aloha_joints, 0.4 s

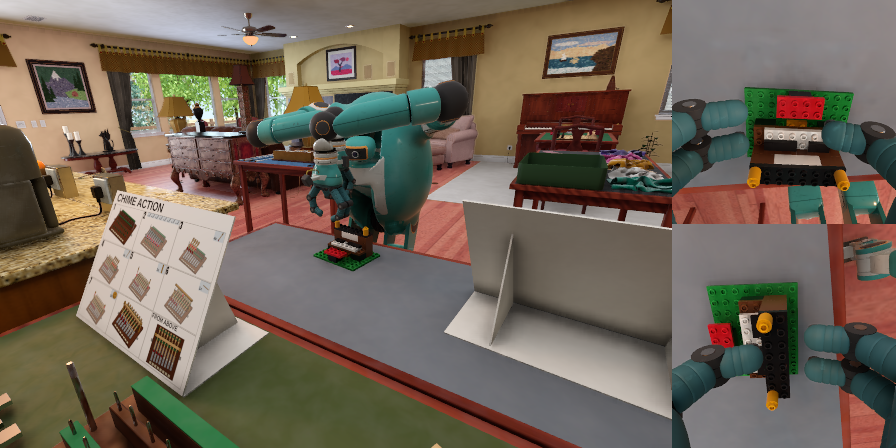R joints 89 26 -65 108 85 -99 -73, 339 42 163, 0 0 -100, -99 15 0, 25, tips 0 -22 129, 12 20 131, -12 20 131. L joints 98 48 -85 90 -81 80 -38, 493 113 154, -1 -1 -100, -16 -99 1, 44, tips 0 32 130, 12 -29 131, -12 -29 131. Torso joints 480. Base. Camera 1183 609 436, -78 -53 -33, -55 83 -4
[1.715, 0.846, -1.477, 1.577, -1.422, 1.400, -0.658, 0.35, 0.000, 0.032, 0.130, 0.012, -0.029, 0.131, -0.012, -0.029, 0.131, 1.554, 0.448, -1.128, 1.878, 1.485, -1.719, -1.276, 0.20, 0.000, -0.022, 0.129, 0.012, 0.020, 0.131, -0.012, 0.020, 0.131, 0.480, 0.000, 0.000, 0.000]

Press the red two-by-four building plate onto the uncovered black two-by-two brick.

[1.720, 0.845, -1.474, 1.566, -1.418, 1.408, -0.668, 0.28, 0.000, 0.027, 0.129, 0.012, -0.026, 0.130, -0.012, -0.026, 0.130, 1.554, 0.448, -1.128, 1.877, 1.485, -1.720, -1.276, 0.20, 0.000, -0.022, 0.129, 0.012, 0.021, 0.131, -0.012, 0.020, 0.131, 0.480, 0.000, 0.000, 0.000]
